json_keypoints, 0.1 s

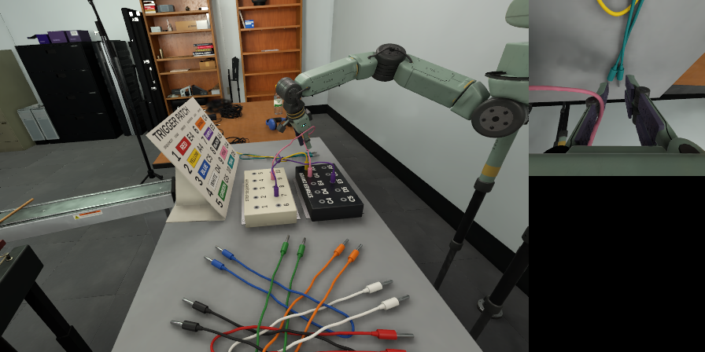R 774 -119 71, -22 -40 -89, 52 -82 24, 27. Base. Camera 712 815 447, 22 -84 -49, -97 -22 -6
{"arm": {"points": [800.1, -71.6, 177.5, 761.5, -100.0, 65.0, 786.1, -138.4, 76.1]}, "base": [0.0, 0.0, 0.000]}

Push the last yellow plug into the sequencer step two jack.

{"arm": {"points": [805.5, -64.4, 207.2, 759.6, -61.3, 89.6, 798.8, -129.4, 99.0]}}
